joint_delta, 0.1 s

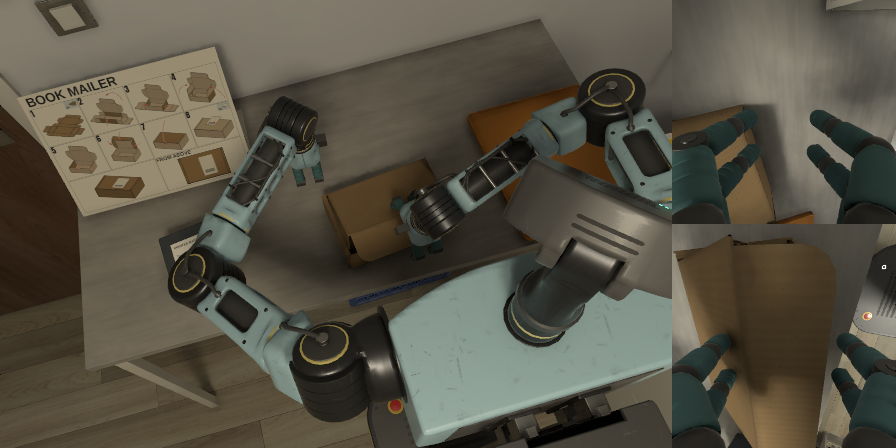R joints 86 14 -105 119 58 -83 -75, 363 23 996, 35 3 -94, -93 -9 -35, 93, tips 18 -55 131, 19 54 131, -19 54 131, -19 -55 131. L joints 61 40 -62 93 60 -88 -140, 558 190 1022, 23 -4 -97, 97 -8 23, 44, tips 18 30 131, 19 -30 131, -19 -30 131, -19 30 131. Torso joints 811. Base. Camera -66 210 1977, 44 -4 -90, -26 -96 -9

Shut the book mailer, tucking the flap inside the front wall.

R500501500500502502497499t500502500i500500500m500500500r500502501 L512386470353466503536500t500500500i500500500m500500500r500500500 B500500500
